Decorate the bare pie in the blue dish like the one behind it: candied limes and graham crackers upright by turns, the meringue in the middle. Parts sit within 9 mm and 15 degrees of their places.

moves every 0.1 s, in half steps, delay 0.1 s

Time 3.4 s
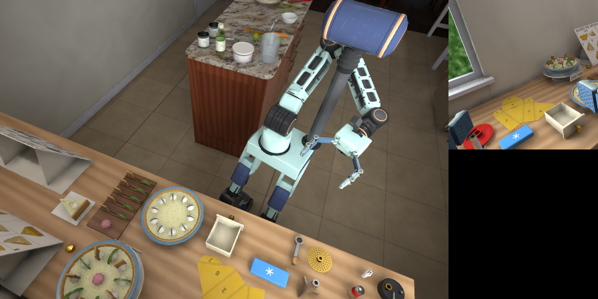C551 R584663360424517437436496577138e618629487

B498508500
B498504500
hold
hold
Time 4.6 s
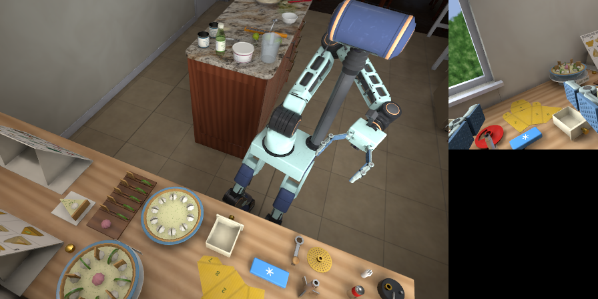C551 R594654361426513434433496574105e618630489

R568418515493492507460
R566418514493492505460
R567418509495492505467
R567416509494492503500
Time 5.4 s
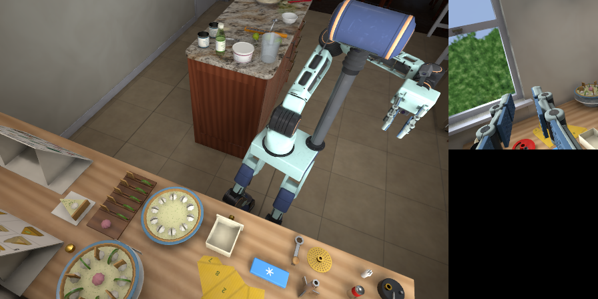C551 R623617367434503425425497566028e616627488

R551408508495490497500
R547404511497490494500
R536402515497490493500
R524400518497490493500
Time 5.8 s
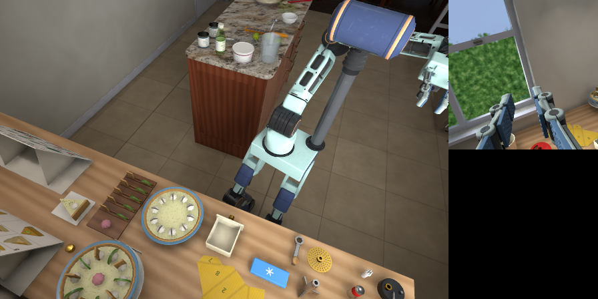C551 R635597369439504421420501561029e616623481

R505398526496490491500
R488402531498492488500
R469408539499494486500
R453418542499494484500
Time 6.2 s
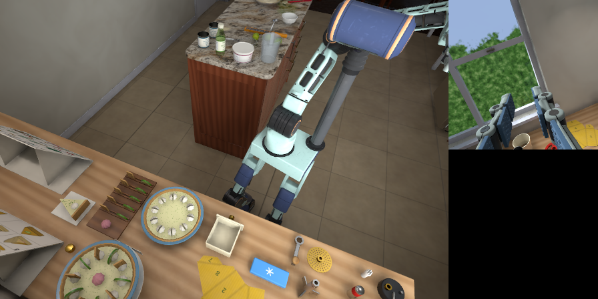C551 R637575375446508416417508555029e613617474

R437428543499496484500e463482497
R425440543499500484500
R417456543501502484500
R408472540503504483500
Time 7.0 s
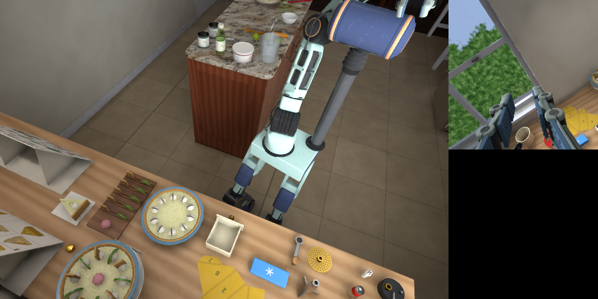C551 R602555392450524417421528555029e592610475

R400534520508512486500
R403540515509514486500
R403546513509514486500
R404550511510514488500
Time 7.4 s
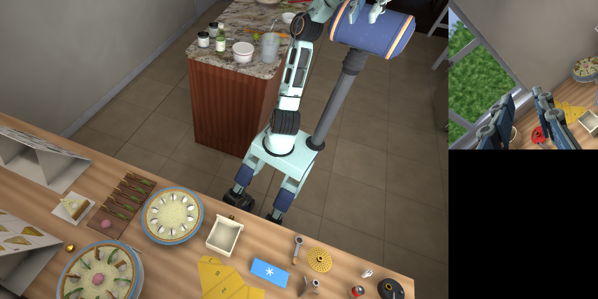C551 R580562396448535422429533563029e583612483

R406554510510514488500
R410558507510516488500
R411562503508516490500
R415562502508514490500
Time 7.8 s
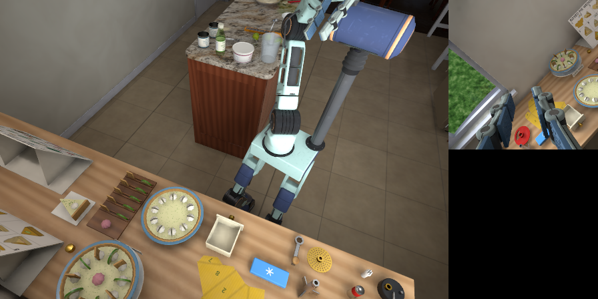C551 R559574398444545431439535572029e576616490

R415564502510514490500
R416564500510516490500
R416568498508516490500
R418570500509516492500
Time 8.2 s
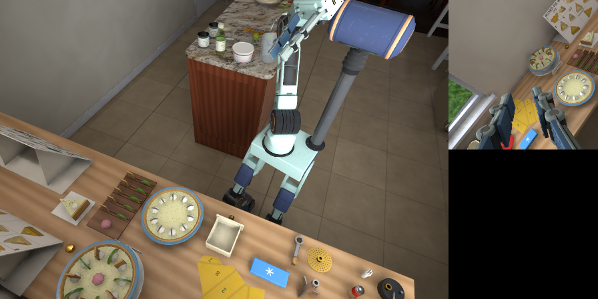C551 R540588398441554440450534580029e572619494

R418570500509516492500
R422570495509516492500
R422572495509516494500
R424572495507516495500
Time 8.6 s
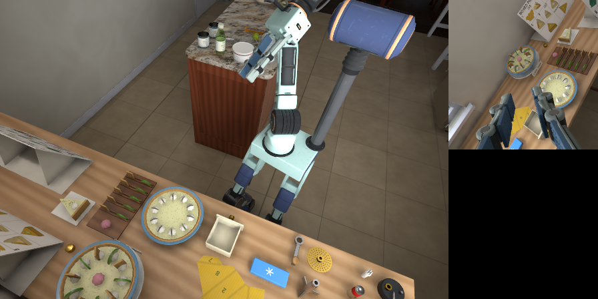C551 R522604398438562451462531587029e571621496

R426574494507516495500
R425576492507516495500
R425576492507516497500
R427576492508516498500
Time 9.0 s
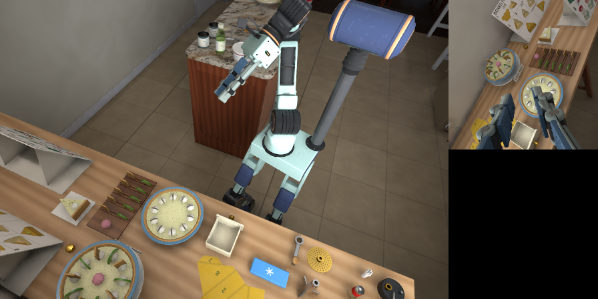C551 R505621396436567462474528593029e571619495

R429578491508518498500
R429578489508518498500e497474462
R429578489508518500500
R431580491506518501500
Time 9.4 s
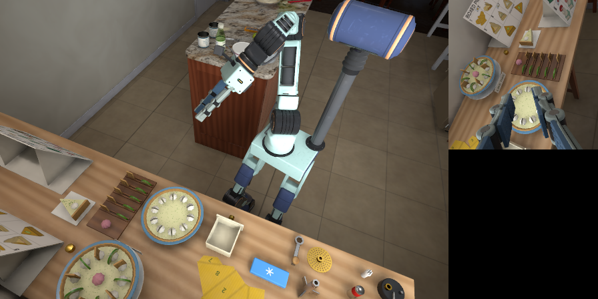C551 R489638395434571475487522597028e571615488

R433580491506518501500
R431582491509520502500
R431580491509520504500
R433580493507520505500
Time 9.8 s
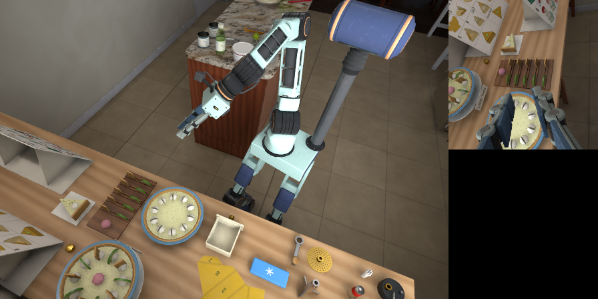C551 R474656393431572489501516599029e571607473

R432582495507520505500
R432584495509520504500
R432584495509520506500
R433582499509518506500
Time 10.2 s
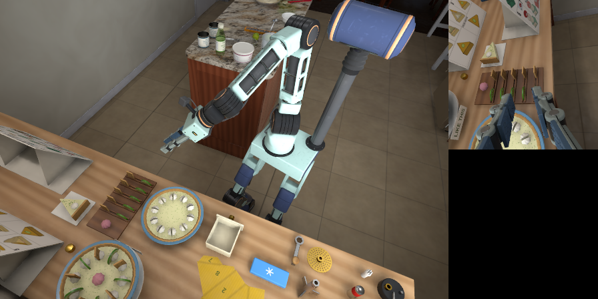C551 R459675392429570505516510598029e569600447

R435584499509518506500
R436584498510518508500
R439590500507516507500e463550350
R441590501507514507500e457560366
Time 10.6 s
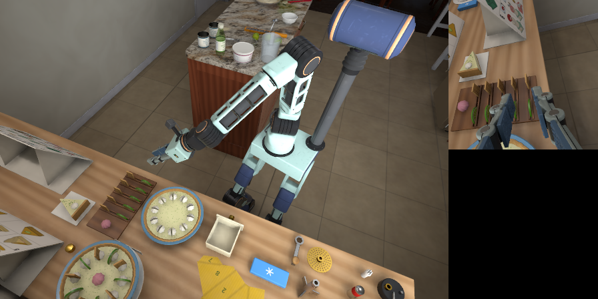C551 R445693392428566521530503595029e563604414

R449584502505512505500e456564390
R459580500503508504500e461560414
R471566499503504504500
R479552498
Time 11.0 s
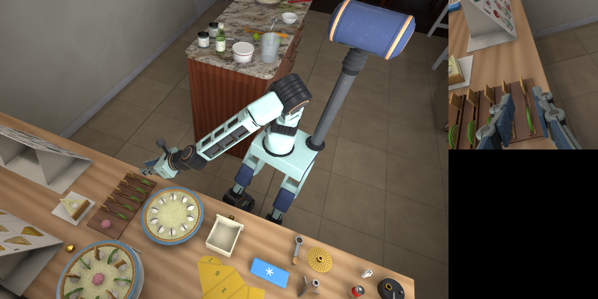C551 R434711393428562531539500592028e554617390

R485536499
R492522500
R498510500
hold
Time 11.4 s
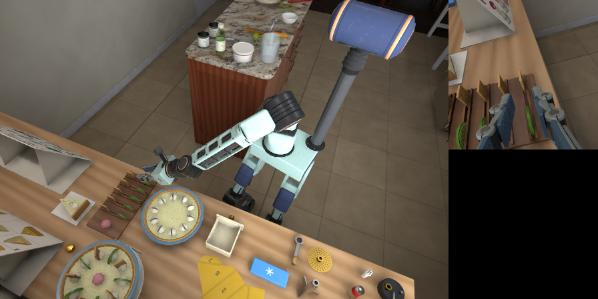C551 R430720393427561532540500592028e550624382

hold
hold
R500512498500502500493
R499528496502502500485
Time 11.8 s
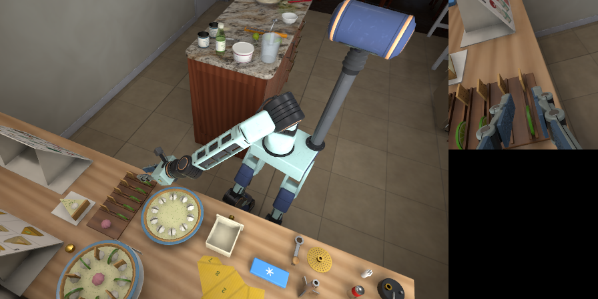C551 R430720393427561531540500592029e550624382

R499540496
R502544498
R502538500
R500528500
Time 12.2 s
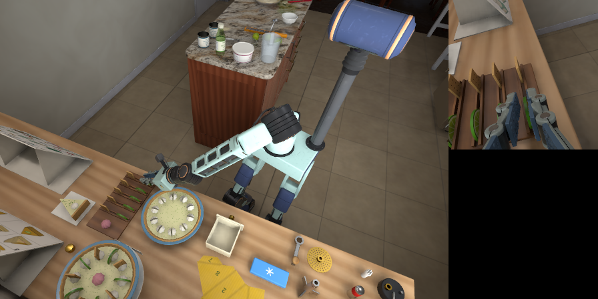C551 R430729392428561532540499592014e548630376

R500516500
R500508500
hold
hold
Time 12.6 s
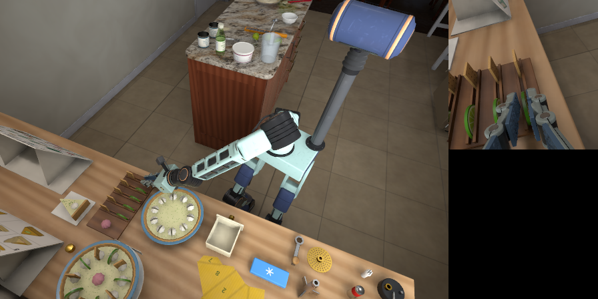C551 R430732392428561532540499592014e548633373

R500500500500500500487
hold
hold
hold
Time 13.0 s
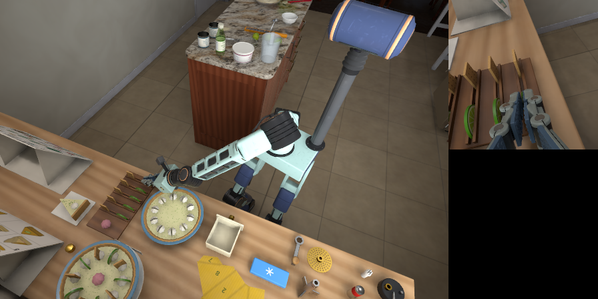C551 R430732392428561532540499592004e548633373

hold
hold
R500498500
R500490500
R500478500
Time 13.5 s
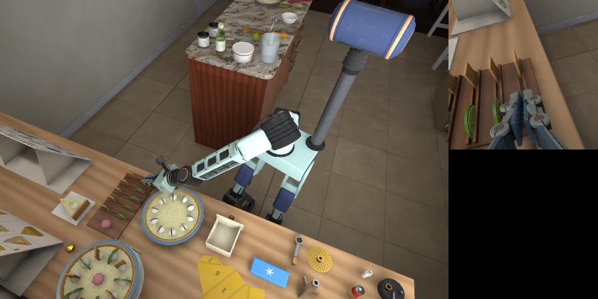C551 R430732392428561532540499592003e548633373

R502462498
R505452493500496500500
R511456486500484500500
R518468476500474500500
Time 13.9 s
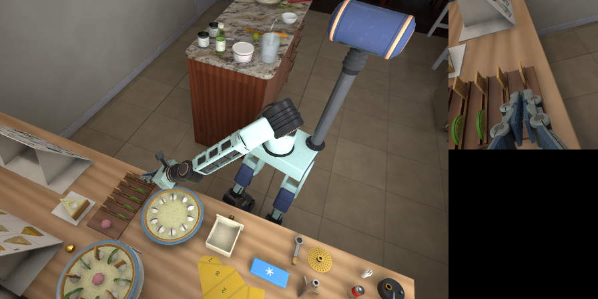C551 R431723391427561530538499593003e550627379

R521478471500468502500
R521484473500466502500
R521488473500466500500e572548439
R521488473500466500500e564566432
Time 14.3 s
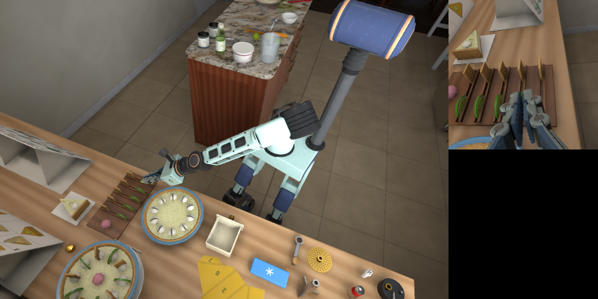C551 R435719386421561511514499599003e561626377

R521488471500464500500e550564441
R519486470500464500500e531546461
R519488472500464500500e513528481
R519490472498462500500
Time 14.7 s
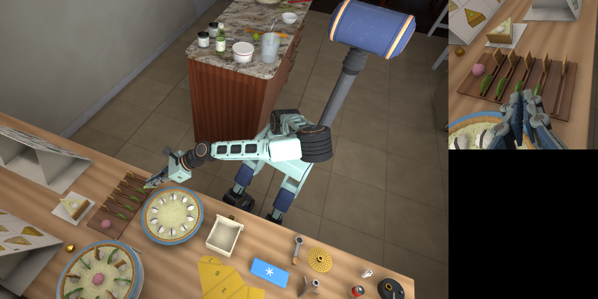C551 R440716379422561490487499599003e572637365

R519490472498464500500
R517492472500464500500
R519494472500464500500
R517492472498464500500e473490509
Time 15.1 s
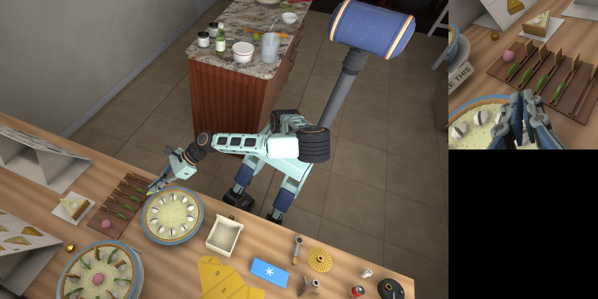C551 R444714373427561469460499592003e571638365

R519492470498464500500e470488512
R517494470500464500500e466486513
R517494470500462500500e462486516
R519494470500462498500e460488516
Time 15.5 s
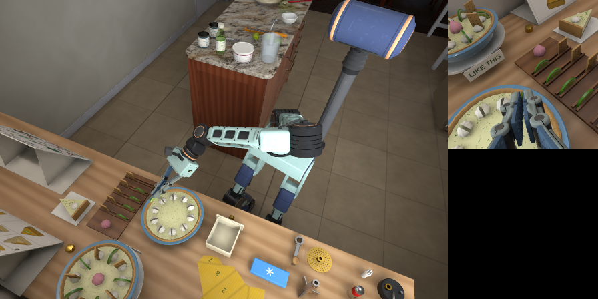C551 R448713367438561450437499577003e566635367

R519496470500464498500
R517496470500464500500
R517496470500464500500
R517496470500464498500e460500512
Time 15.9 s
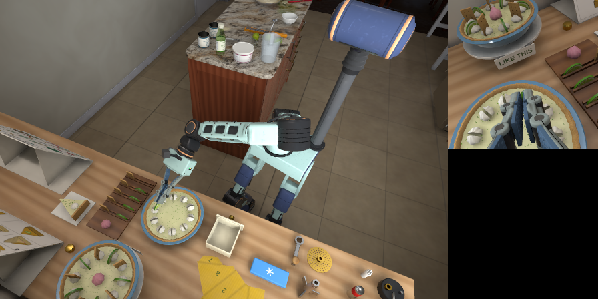C551 R452712360455561435418499557003e557633370

R519496470500464500500e459506510
R517498470498464500500e461508508
R516498468498464500500e460510506
R516500468500464500500e462512505
